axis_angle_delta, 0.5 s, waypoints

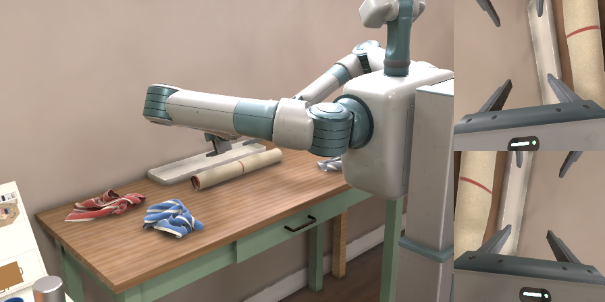R 757 -78 996, 87 23 -43, 44 3 90, 98. L 758 93 996, 87 -24 -43, -44 4 -90, 98. Base. Camera -717 1181 1622, 73 -59 -34, -64 -77 -4

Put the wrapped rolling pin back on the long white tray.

right position: -5.5 -1.6 -1.6; rotation: -0.19 0.96 -0.22 24.5; gripper: 8.5
left position: -5.4 1.8 -1.6; rotation: 0.20 0.96 0.20 24.3; gripper: 8.5
base: 0.0 0.0 0.0
